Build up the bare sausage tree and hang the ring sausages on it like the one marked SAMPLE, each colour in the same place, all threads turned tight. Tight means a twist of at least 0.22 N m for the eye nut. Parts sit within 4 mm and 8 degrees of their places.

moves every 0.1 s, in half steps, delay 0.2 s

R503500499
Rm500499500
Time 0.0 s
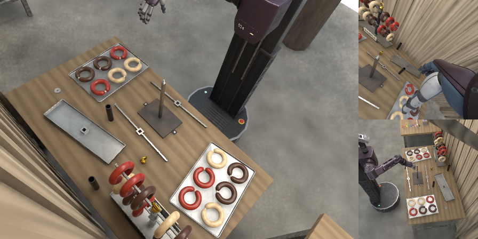C560 R496670464500600500430500428080t513490603i518589604m503590605r489590602l476588586e525625547

Ri498500500m500484499r500491501l500498501
Ri496500500m500463488r500464495l502480506
R503498499i496500500m501453468r502446473l505455497
Ri497500500m502464463r502457456l506449473
Rm501484473l503468461
Rl502489471
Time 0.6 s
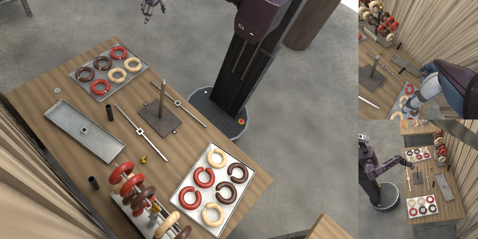C560 R496670464500600500430500428064t513490603i514589604m504545584r490543587l479554589e525625547

Rm500499495l501499488
Rm500500496r500500496l501500495
Rr500501497l500501497 B503499504
Rl500501497 B510497515
Rr500500499 B521494529
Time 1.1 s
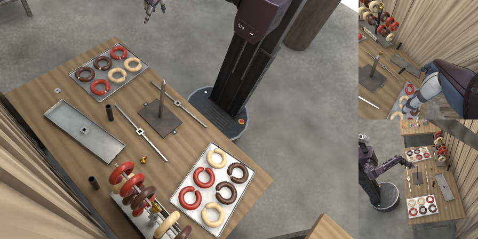C560 R496670464500600500430500428060t513489603i513589604m505536563r491533557l482532552e525625547

B531492544
B540490556
B547488566
B552487572
B554487575
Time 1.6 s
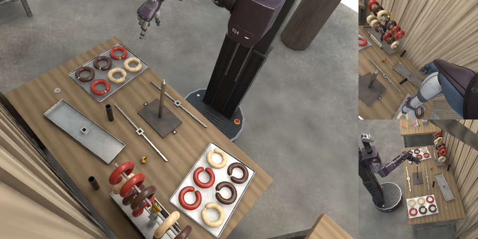C560 R491670438500600500441500419061t513489603i513589604m505537563r491534556l482533550e511625528

B554488576
B551488573
B547489567
B541490558
B533491547
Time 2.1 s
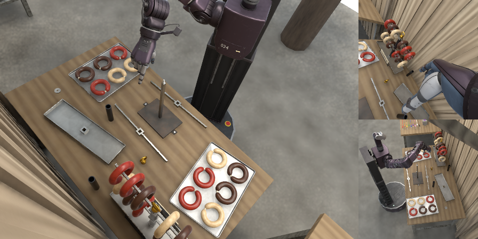C560 R492671388501600500465500406061t513489603i513589604m505537563r491534556l482533550e488625481

B523493533
B512496518
hold
hold
hold
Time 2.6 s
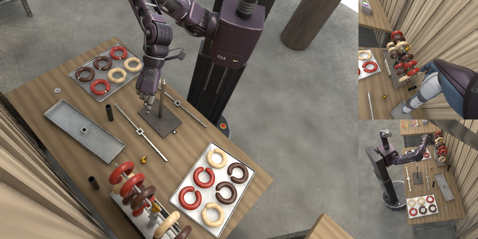C560 R498671365501600500477501403061t513489603i513589604m505537563r491534556l482533550e480625452

hold
hold
hold
hold
hold
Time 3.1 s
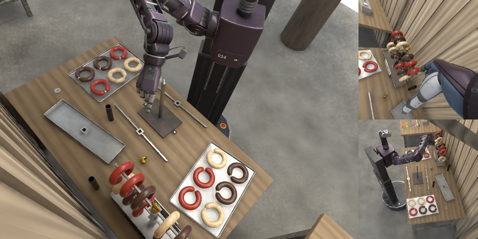C560 R498671366500600500477500403061t513489603i513589604m505537563r491534556l482533550e480625452

R501500503498502499500t500511501i500489501
R497506505496506498500t500512501
R487516516492518494500t500514501i500486501
R476526526488532492500t500512500i500494500
R462542539485546490500t500505500i500494500
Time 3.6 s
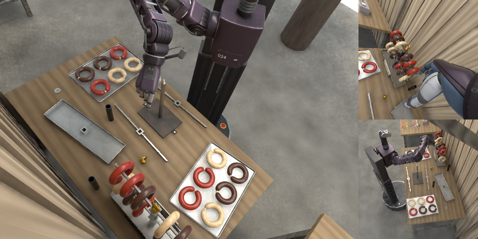C560 R498671366501600499476499403047t513498605i513580605m505537563r491534556l482533550e480625453

R448556548485554490500t500505500i500495500
R436572555486558488500t500505500i500494500r500500499
R426584556486558488500t501519498i501482498m501500498r500500498l500500499
R421592554488554489500t500504500i500494500m501500500r500500499l500499500e453604548
R418596550488552492500t500496500i500504500r500500501l500500501e457618545
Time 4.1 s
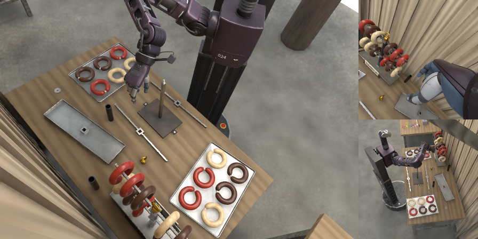C560 R486684376507599485439492421029t513511605i513568605m505537562r491534555l482533550e474633463

R417598543490548493500i499510501m500500501r500500501l500500501e469608538
R421596536492544494500e484570530
R426592530494540495500e493540521
R429586524496538495500e495534509
R426590521497536496500
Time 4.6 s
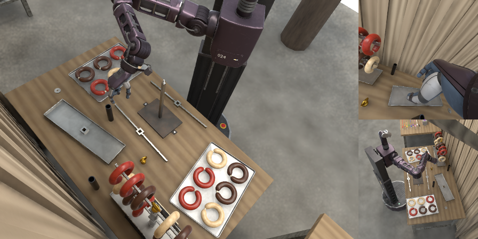C560 R468704386507596474415492449029t513510605i513569605m506537562r492534556l482533550e465656474

R421594518496538498500
R418602516495540497500
R417604513493542496500
R418606512495544497500e511636492
R418608510495546497500e520634483
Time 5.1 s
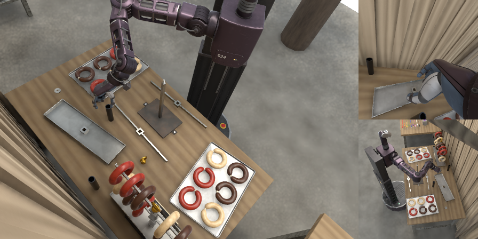C560 R448729391501595468402494481030t513510605i513569606m505537562r492534556l482533550e464670475

R420610506494548499500
R423612505494552499500
R428608504492556498500
R436604501492558498500
R454588501493558501500
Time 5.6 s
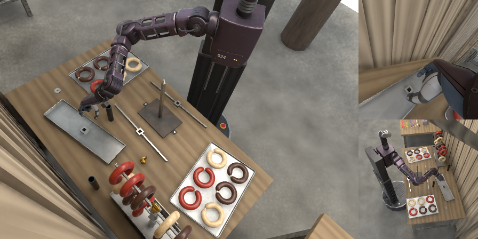C560 R430752392492593465401497515030t513510605i513569606m505537562r492534556l482533550e469700471

R470570501493552501500
R487542500495536502500
R495522502497520501500
R499506502
hold
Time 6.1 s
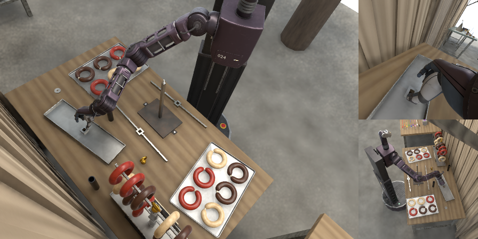C560 R419772392477591466417500555030t513510605i513569606m505537562r492534556l482533550e478717455

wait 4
R504498502
hold
hold
hold
R502506501500502500500
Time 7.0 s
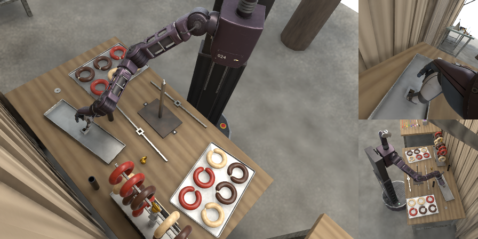C560 R419772393477591467418500557030t513510605i513569606m505537562r492534556l482533550e479717453

R503516504
R503536504
R503550504
R502556501
R503552499
R503538499
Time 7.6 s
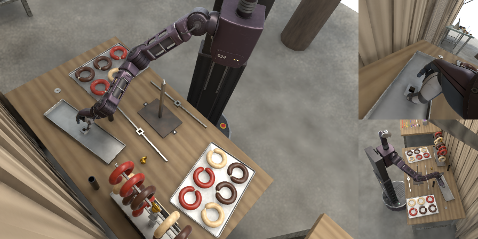C560 R419778393477591467418500557030t513510605i513569606m505537562r492534556l482533550e481720451

R502522501
R502510501
R502502501
hold
Rt500506500i500495500
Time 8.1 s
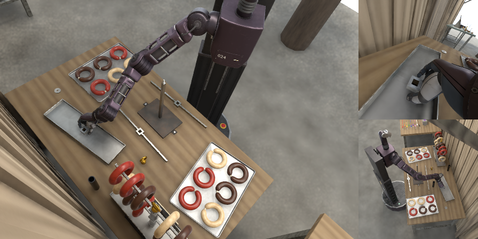C560 R419787393477591467418500557030t513510605i513569606m505537562r492534556l482533550e484722447

hold
Ri500495500
Rt500504500i500494500
Rt500504500i500494500
Rt500504500i500494500
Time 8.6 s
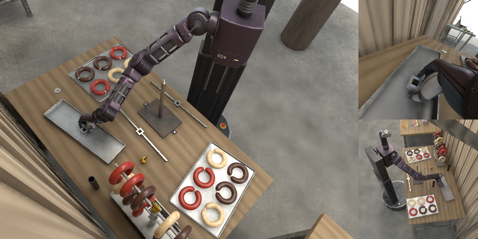C560 R419787393476591467418500557022t513515605i513564606m505537562r492534556l482533550e484722447

Rt500504500i500499500
Rt500504500
Rt499504500
Rt500506499i501490498
Rt501519494i503476493m500500498r500500498l501500498
Rt504531487i506465485m500500497
Rt504534484i506464482r500500497
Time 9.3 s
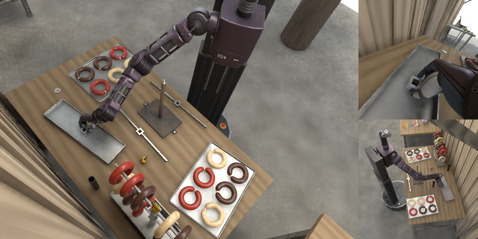C560 R419787393476591467418500557014t513521605i513560606m505537562r492534556l482533550e484722447

Rt504535484i507464482m500500497l501500498
Rr500500498
Rm500500497r500500498l500500498
Rr500500498l500500498
hold
R502496501m500500498r500500498l500500498
R502492501
R502476501
R502452501m500501498r500501498l500501499e478482525
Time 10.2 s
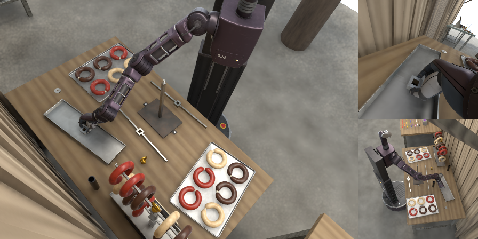C560 R419787393476591467418500557012t513522604i513558605m506537556r492533551l482533545e484722447

R502426501500490500500e466470543
R504404500501476498500e455458560
R509386496500460496500e450442571
R514374491501446494500e446424574
R523366485501438494500e449412568
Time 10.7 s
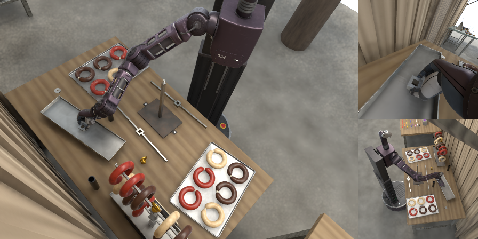C560 R419776393479592466415500552013t512522605i512558605m506538553r492534548l482534544e479718454

R532362478501432494500e452400558
R541360472499432493500e458392546
R550362469499432493500
R558366471496432494500
R566368473496432494500
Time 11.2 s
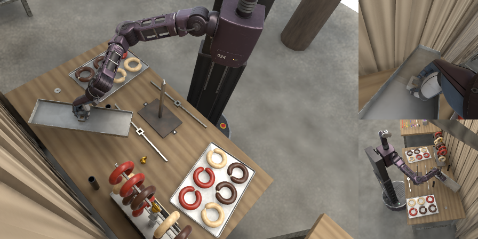C560 R425746389502592462400504507013t512522605i512558605m506538553r492534548l482534544e467697469

R572378478496434494500
R577388486496436495500
R582400493496436495500e505378521
R589408503494436495500t506535483r500501499l500501499e512392520
R596420514494436495500
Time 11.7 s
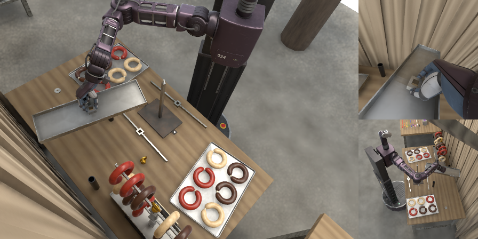C560 R439720383523592467409509459013t512522604i512558605m506538553r492534548l482534544e464672475

R601432527493436496500
R607444537492434498500
R610454545492432498500
R612466553492432498500
R609478558492432498500
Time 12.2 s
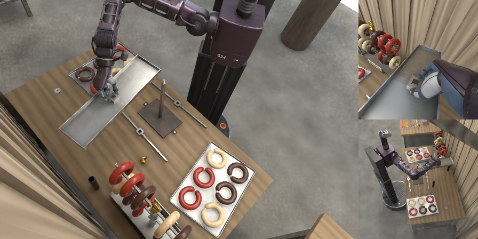C560 R464702388541590482446508416013t513522604i512558605m506538553r492535547l482535543e467654482

R607488564494432499500
R602494564494432499500
R596500563495432502500
R587506558495432502500
R577510551495432502500
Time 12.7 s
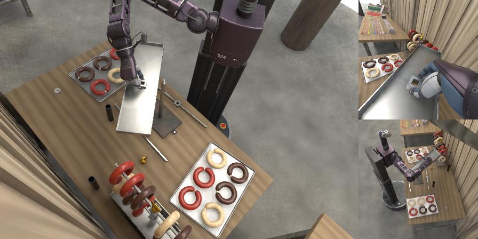C560 R489698403545589502498504400013t513522604i512558605m506538553r492535547l482535543e470653491

R566514543495432502500
R551514533495434502500
R536512521496440503500
R523508512498452504500
R513504505499470502500
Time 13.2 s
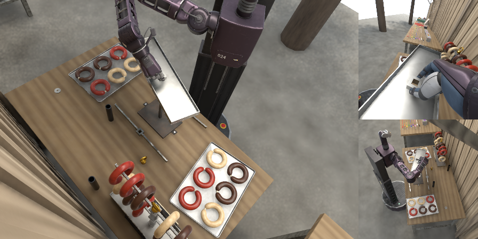C560 R506701415537591521550500413013t513522604i512558605m506538553r492535547l482535543e469658490

R506500501499486502500
R504498500500494500500
hold
hold
hold
